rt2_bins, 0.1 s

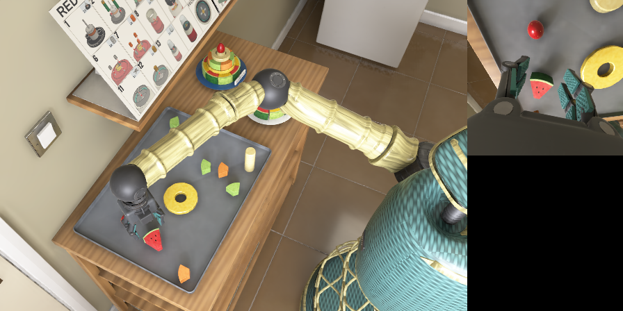R 820 137 925, 0 -1 -100, -66 -75 1, 65. Camera 481 570 2036, 11 -53 -84, -97 -22 1

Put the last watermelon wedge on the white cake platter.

0 128 128 124 128 128 128 106
